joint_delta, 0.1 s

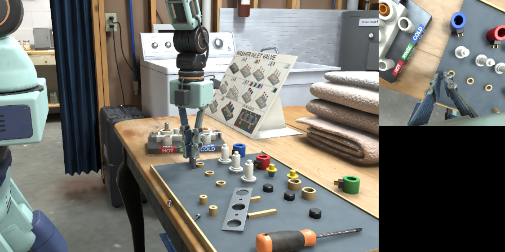R joints -3 42 16 117 -26 24 0, 438 122 806, 0 0 -100, 63 -78 0, 11. Torso joints 374. Camera 160 -765 1112, 28 93 -25, 96 -29 0

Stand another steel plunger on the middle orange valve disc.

R505489506503504509496497
